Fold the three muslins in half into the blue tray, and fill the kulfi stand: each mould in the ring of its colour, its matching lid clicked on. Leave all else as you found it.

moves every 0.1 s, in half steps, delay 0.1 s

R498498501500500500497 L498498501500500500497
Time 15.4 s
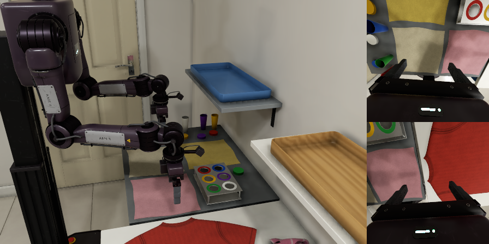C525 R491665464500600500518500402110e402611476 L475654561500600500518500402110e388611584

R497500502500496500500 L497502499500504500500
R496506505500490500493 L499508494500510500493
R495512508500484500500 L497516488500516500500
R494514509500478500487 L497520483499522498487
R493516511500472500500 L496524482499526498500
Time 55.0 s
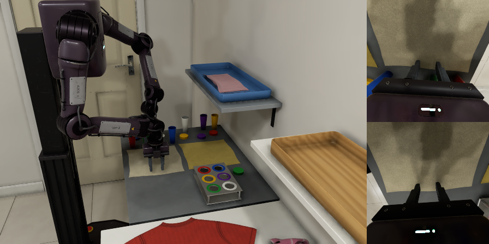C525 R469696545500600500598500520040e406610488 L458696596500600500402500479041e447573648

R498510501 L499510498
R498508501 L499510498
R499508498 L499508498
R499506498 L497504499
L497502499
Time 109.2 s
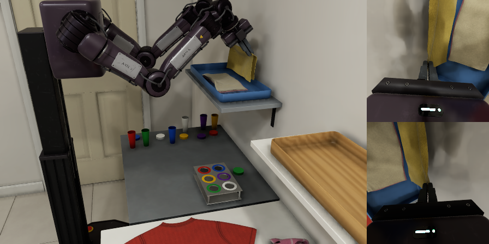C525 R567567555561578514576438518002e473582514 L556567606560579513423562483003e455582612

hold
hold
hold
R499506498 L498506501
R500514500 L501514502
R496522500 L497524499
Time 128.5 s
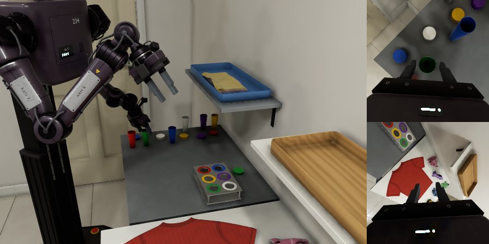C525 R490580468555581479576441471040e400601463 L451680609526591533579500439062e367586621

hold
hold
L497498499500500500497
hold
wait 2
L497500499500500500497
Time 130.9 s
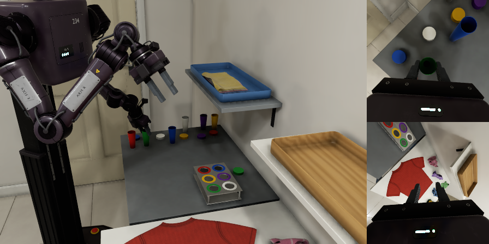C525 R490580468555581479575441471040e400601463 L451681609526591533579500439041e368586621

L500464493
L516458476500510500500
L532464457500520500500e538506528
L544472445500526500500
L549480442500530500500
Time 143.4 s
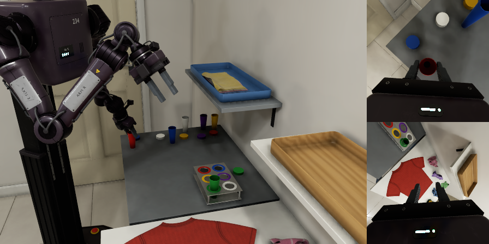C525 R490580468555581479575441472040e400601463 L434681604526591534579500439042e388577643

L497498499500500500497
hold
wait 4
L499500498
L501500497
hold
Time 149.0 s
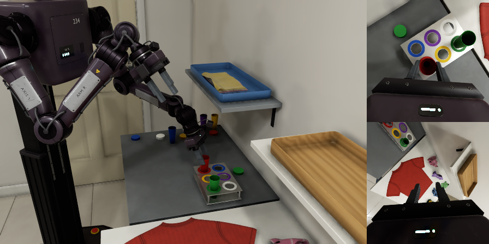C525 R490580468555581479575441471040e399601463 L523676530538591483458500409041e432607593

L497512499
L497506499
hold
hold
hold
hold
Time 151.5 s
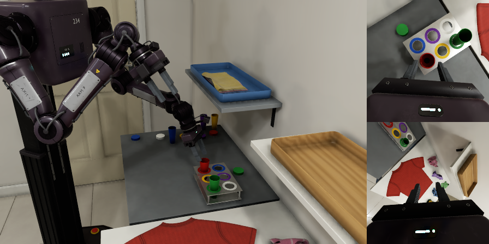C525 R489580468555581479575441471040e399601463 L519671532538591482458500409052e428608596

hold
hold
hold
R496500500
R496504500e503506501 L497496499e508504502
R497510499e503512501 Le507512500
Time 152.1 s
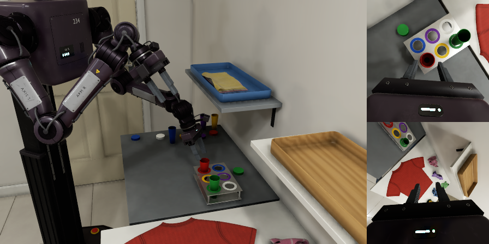C525 R489580468555581479575441471040e399601463 L519670532538591482458500409052e428608596

R497516499e503518501 Le502520496
R497522499e503522501 Le500526493
R497528499e503528501 Le500532493
R497532499e504532502 Le499536491
R497534499e504536502 Le497540488
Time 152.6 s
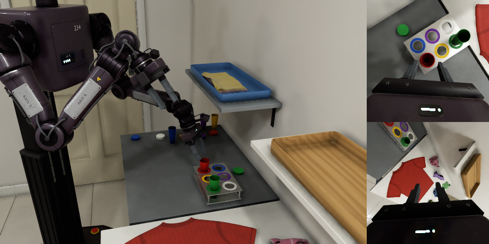C525 R489586468555581479576441471040e399607462 L519670532538591483458500409052e428614596

R497538499e503538501 Le498544485
R497540499e503540501 Le498544482
R497540499e501540502 Le499544479
R496538500e501540502 Le498544478
R496538500e503540501 Le499544475
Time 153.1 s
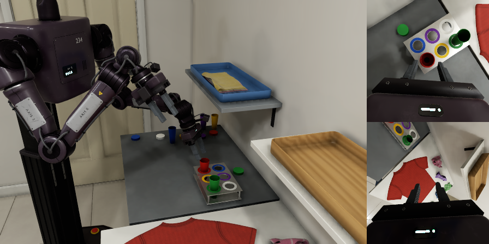C525 R490598467555581479576441471040e399618463 L519670532538591483458500409052e426625593

R497536499e503538501 Le499542472
R497532499e504534502 Le500538474
R497530499e504530502 Le503532477
R498524501e503526501 Le502526480
R498520501e503520501 L499500498e501520483
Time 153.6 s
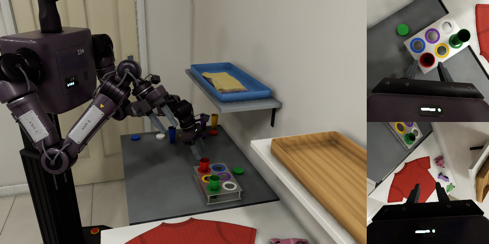C525 R489607467555581479575441471040e399628463 L519670532538591483458500409052e425636586

R497514499e503514501 Le503514489
Re501508502
hold
hold
hold
L502496511499500498503
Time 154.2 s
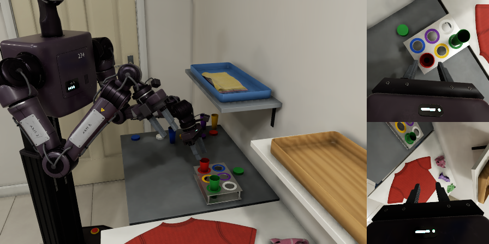C525 R489610467555581479575441471040e400631463 L519670532538591483458500409052e424640583

L507492524498498497505
L515492536497498495500
R497500502 L523492542499496494503
L537496541499494494500
L547500535498490492500
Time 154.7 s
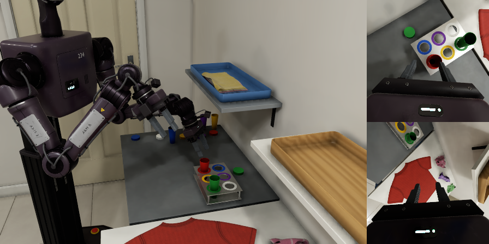C525 R489610467555581479575441471040e399631463 L523669539542589482460500408060e423640584

L552510527498488492500
L554518523499488494500
L552522520497488495500
L552524515498486497503
L550528509499486498500
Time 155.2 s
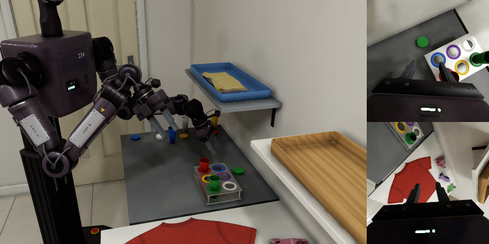C525 R490610468555581479575441472040e399631463 L537672546548586485470500405060e431637592

L551528504501488497500
L549528496501490497500
L549530491500492500500
L547532488500494500500
L543534490
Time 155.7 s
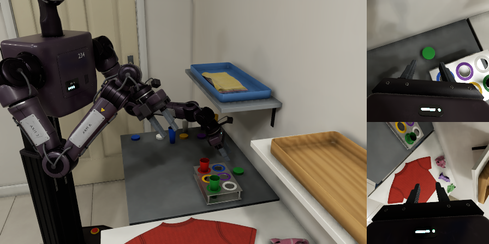C525 R489610468555581479575441472040e399631463 L552681547550586490480500402060e443633591

L535530492
L527524491
L516516492
L509510495
L503504498
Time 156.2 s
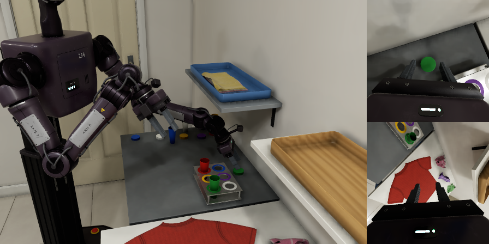C525 R490610468555581479575441472040e399631463 L562689544550586491481500402063e452628586

hold
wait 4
L496496498
hold
hold
hold
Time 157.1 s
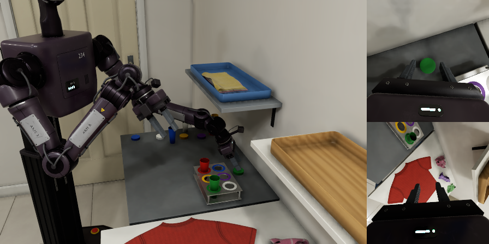C525 R489610468555581479575441471040e399631463 L562690544551586490481500402063e453627585

L497502499
L497508499
L499510498
L499512498
L499512498
L497512499
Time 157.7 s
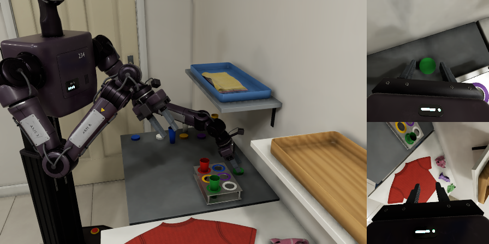C525 R489610468555581479575441471040e399631463 L563693544550586490481500402063e453627584

L496512498
L496512498
L498508497
L499506498
hold
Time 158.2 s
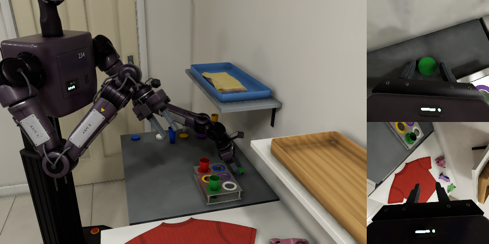C525 R489610468555581479575441472040e399631463 L563697543551586490481500402063e454626583

L497498499
hold
hold
L497498499500500500494
hold
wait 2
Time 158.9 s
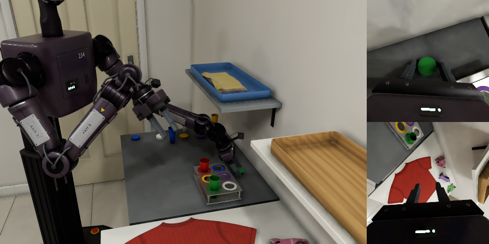C525 R489610468555581479575441471040e399631463 L563697543550586490481500402057e455626583

L496496500500500500494
hold
L498498501500500500494
hold
L497498499
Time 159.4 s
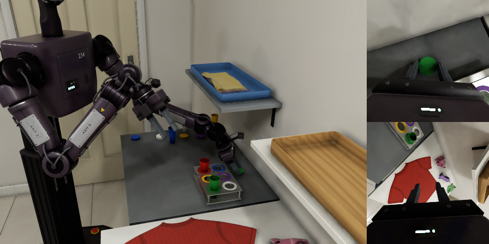C525 R489610468555581479575441472040e399631463 L563697543550586490481500402048e455626583

hold
L497498499500500500494
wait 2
L497484499
L496468500
L493452500
L486444497
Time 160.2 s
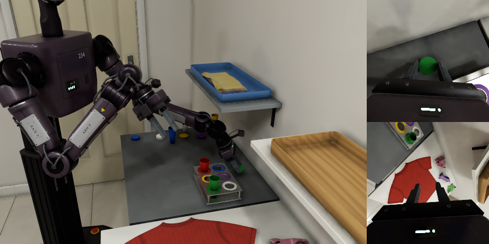C525 R490610468555581479576441471040e399631463 L563693543550586490481500402048e454626583

L474440495
L462444491
L456452478500504500500e478514511
L454460463500508500500
L456466452500512500500
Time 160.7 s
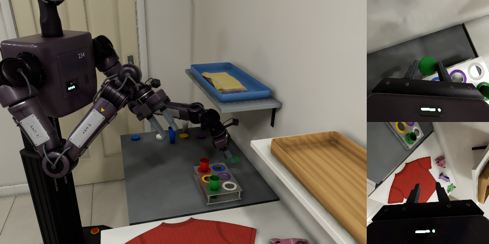C525 R489610468555581479575441472040e399632463 L554679540550586489479500402048e448631587

L459472445500514500500
L462478441500516500500
L461482440500516500500
L464482438500518500500
L466484434500520500500
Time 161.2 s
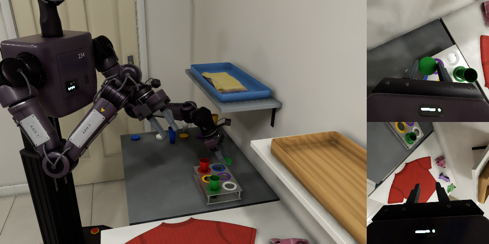C525 R489610468555581479575441471040e399632463 L544672524548586483466500406048e444633585

L469488434500520500500
L469490434500516500500
L466494436
L463498440
L467500450499502498500
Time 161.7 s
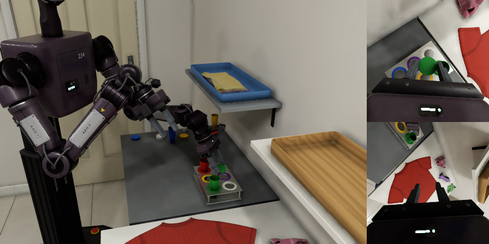C525 R489610468555581479575441471040e399632463 L535670506545586477454500411048e443633579

L473500460
L479500473
L485500483
hold
L496500498
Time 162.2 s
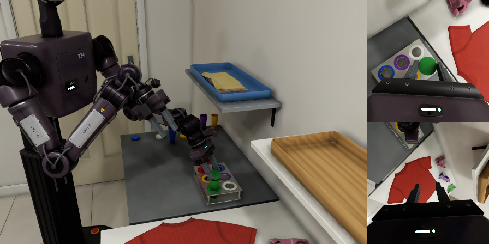C525 R489610467555581479575441471040e399632463 L530671498546586476453500412048e443633577

hold
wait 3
L499498503
hold
hold
hold
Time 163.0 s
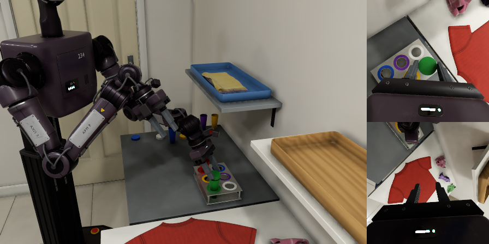C525 R489610468555581479575441471040e399632463 L530671498546586476453500412048e443633577

L498500501
L499502503
L499504503
L499506503
L498506501
L498504501
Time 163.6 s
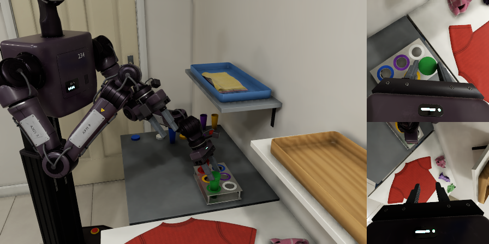C525 R489610468555581479575441471040e399632463 L530672498546586476453500412048e443633577

L498504501
L498504501
hold
hold
L497504502
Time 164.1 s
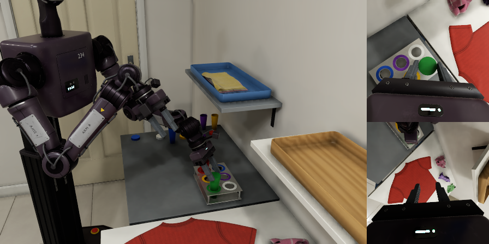C525 R489610468555581479575441471040e399632463 L530673498546585476453500412048e444633577

L497506502
L497508502
L495508503
L497506502501500502500
hold
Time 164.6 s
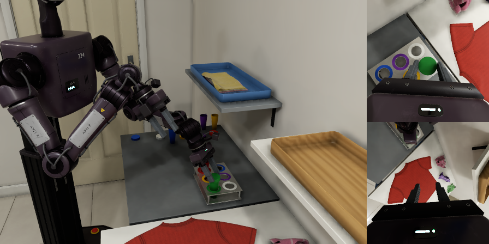C525 R489610467555581479576441471040e399632463 L530675498546586476453500412048e443633577

hold
hold
L497500502
L497504502
L498506501
L498510501
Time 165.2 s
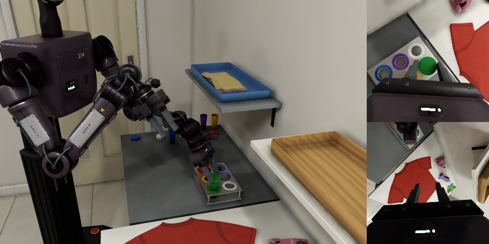C525 R489610468555581479575441471040e399632463 L530675499546586476453500411048e443633577

hold
hold
hold
L495512503
L495514503
L495518503
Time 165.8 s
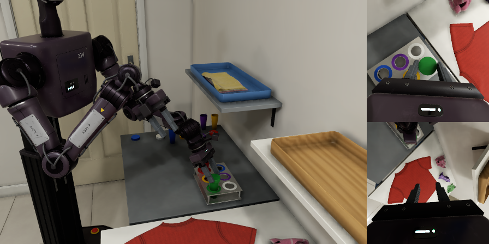C525 R489610467555581479575441471040e399632463 L530675498546585476453500411048e443633578

L493520504
hold
hold
hold
L493524504
L493528504
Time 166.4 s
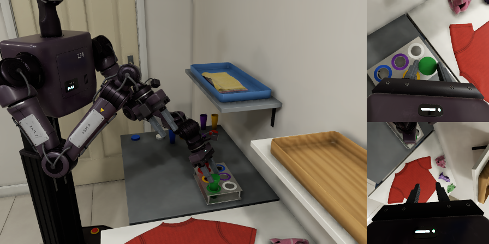C525 R489610468555581479575441471040e399632463 L530675498547585475454500411048e443633578

L491534505
L491536505
L491536505
hold
hold
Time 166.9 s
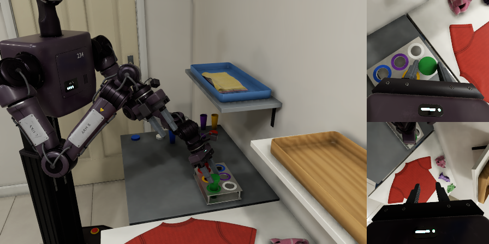C525 R489610468555581479575441472040e400632463 L530675498548584475454500411048e443633579

hold
L491526505
L494518506
L498508504
L497500502
L498494501
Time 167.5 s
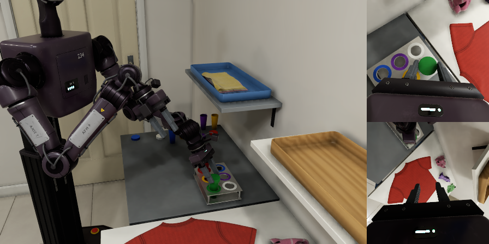C525 R489610467555581479575441471040e400632463 L530676498546585475453500412048e443633578

L498490501
L498488501
hold
hold
hold
L500502500
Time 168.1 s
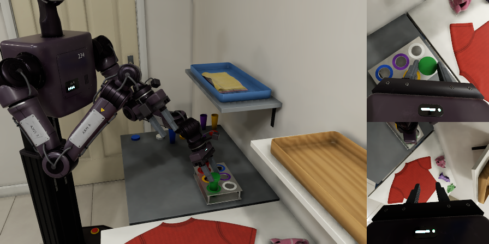C525 R489610468555581479575441471040e399632463 L530674499546586476453500412048e443633577

L498506501
L497506499
L497506499
L498502501
hold
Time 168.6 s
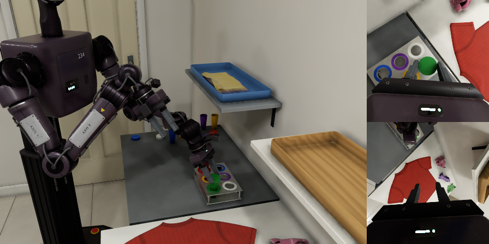C525 R489610468555581479575441471040e399632463 L530676498546586476453500412048e443633577

hold
L498502501500500500512
hold
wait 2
L498498501
hold
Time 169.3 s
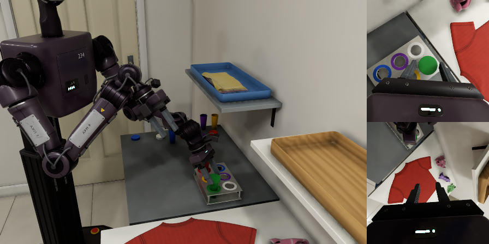C525 R489610467555581479576441471040e399632463 L530676498546586476453500412060e443633577

L497494502
L495492503
L493486504
L490478504
L489472505
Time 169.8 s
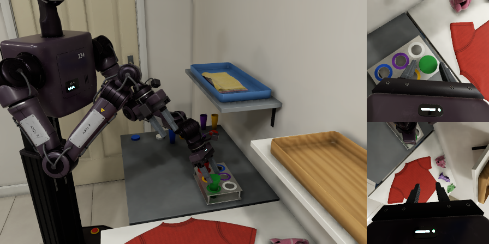C525 R489610468555581479575441471040e399632463 L529675499546586476453500411060e443633578

L487472506
L489476505
L492482502
L494490501
hold
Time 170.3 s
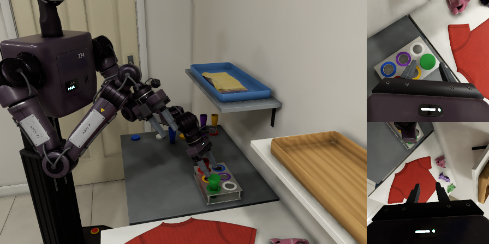C525 R489610468555581479575441471040e399632463 L527668500546586476453500411060e441634578

L498498501
hold
hold
L500496519500496500500
L501492539500492500500
L503490562499486498500
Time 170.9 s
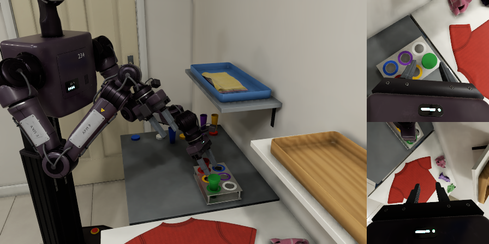C525 R489610467555581479575441471040e399632463 L527667503546586477455500411060e440635579

L503490578499484498500
L505488588499482498500
L504486594499480498500
L500488596499478498500
L496490596501478497500
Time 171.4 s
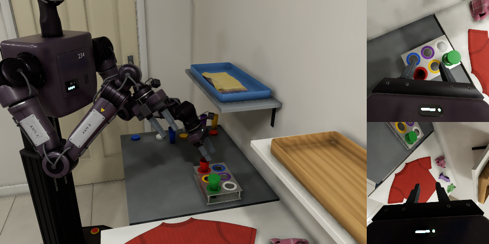C525 R489610468555581479576441471040e399632463 L528664526551585484471499404060e433638588

L496490596501480497500
R497498499 L493490596501480497500e471500534
L490492595501480497500e470500535
L488494596501480497503e465500531
L486496595501480497500e461500528
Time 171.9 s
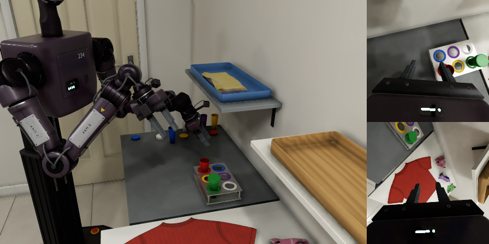C525 R489610468555581479575441471040e399632463 L527662552555583494490500401060e423639598

L483498595501480497500e460498527
L480498594501480497500e457496526
L477498593500482496500e456494524
L476500595501482495500e455494523
L475500593501480495500e455494518
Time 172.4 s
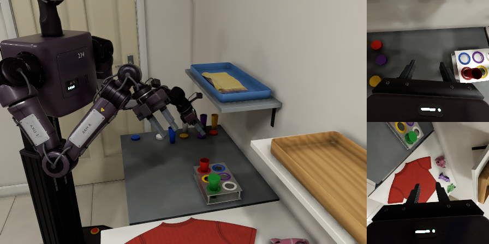C525 R489610468555581479576441471040e399631463 L522662579558582504508500400063e410638605

L472498592502480496500e456492513
L469498592502482496500e459492509
L469498592500482496500e459492506
L469498592501480495500e461492505
L464498590502478496500e459488506
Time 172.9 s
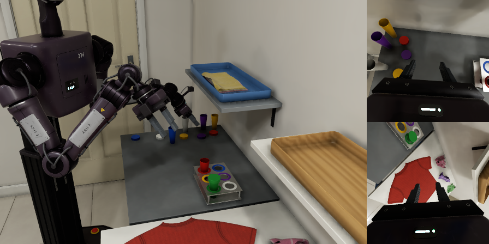C525 R489610468555581479575441471040e399631463 L515662604559579515525500403063e396637607

L458496589501478495500e456486506
L454494586503480493500e454484505
L452496586504480495500e456486501
L453500585502480496500e463488497
L457508583502482496500e470490497
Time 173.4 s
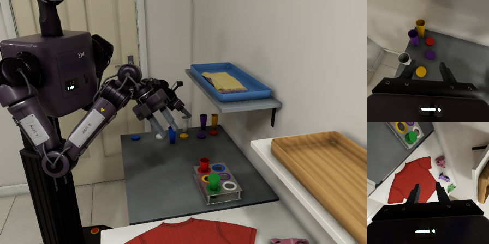C525 R489610468555581479576441472040e399631463 L503662629558576529544500410063e384633606

L465516573502486496500
L473522556501490497500
L482518539502492499500
L486510523
L492504510
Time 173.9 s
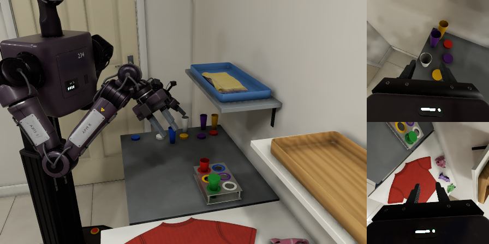C525 R489610468555581479575441472040e400631463 L496667644557574535553500415063e378631605

hold
hold
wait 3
L498496497
hold
hold
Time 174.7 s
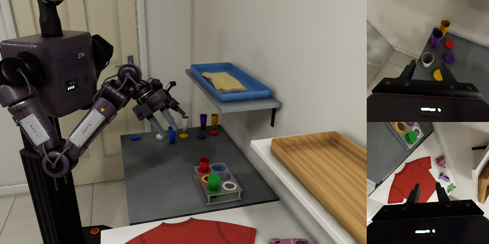C525 R489610468555581479575441472040e400631463 L496667645557574536553500415063e377631606

hold
L502508503
L509516506
L514522508
L517526508
L515528509
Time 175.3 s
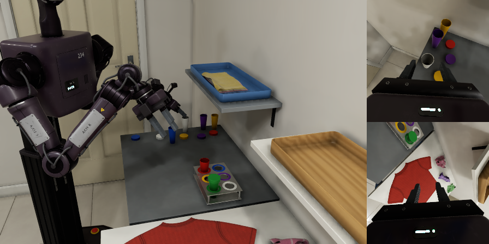C525 R489610468555581479575441472040e400631463 L498671646557574536553500415063e379631607

L515528509
L515528509
L515524509
L511520507
L508514505
